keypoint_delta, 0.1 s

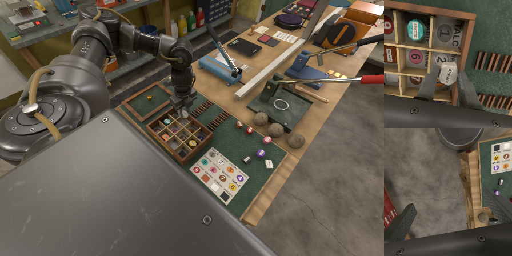R 340 271 -7, 0 100 0, -74 0 67, 110. L -36 589 495, 0 100 0, 77 0 64, 31. Base. Head 42 55. Camera 686, 0 82 57, 100 0 0

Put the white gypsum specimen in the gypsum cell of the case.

R500500500 L499516494490501495510500502 B500500500
